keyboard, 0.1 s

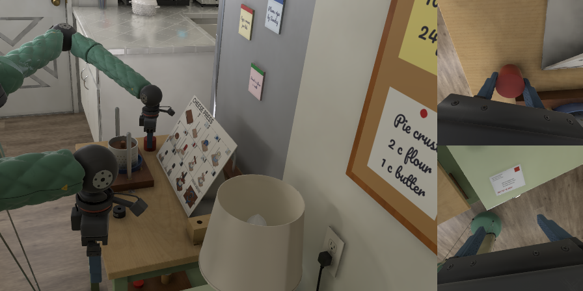R -188 665 706, 0 100 0, 17 0 -99, 110. L -205 934 1681, -1 100 0, 7 0 -100, 51. Base. Camera 968, 4 48 87, 100 -9 0

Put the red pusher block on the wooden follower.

L> r1 x40
